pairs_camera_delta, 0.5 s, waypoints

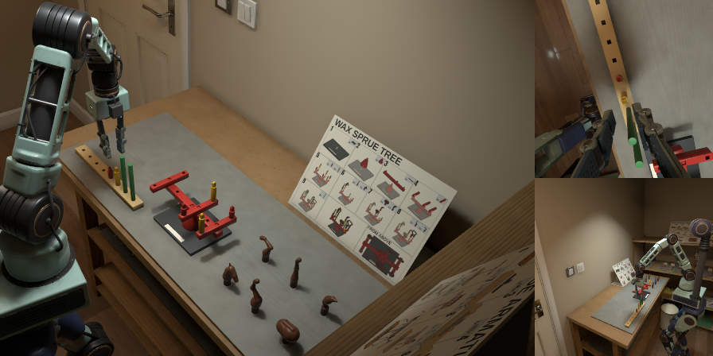R -431 -85 1626, -7 77 63, 75 -38 54, 30. Base. Camera 1164, 8 -77 -63

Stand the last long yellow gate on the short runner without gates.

position x=-8 y=+73 z=+64 rotation rx=+0.5 ry=-0.1 rz=+0.1 | base forward=+0 left=+0 turn_left=+0.0
